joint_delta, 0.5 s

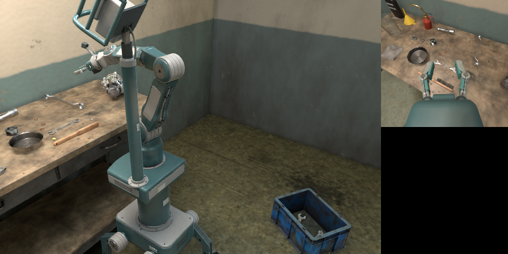R joints 6 -32 131 58 35 109, 381 59 1226, 80 40 -44, 46 -89 4, 41. Base. Camera -893 938 1748, 50 -71 -49, -81 -58 1

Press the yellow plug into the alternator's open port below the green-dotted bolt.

R362660505372489472487 B500500500
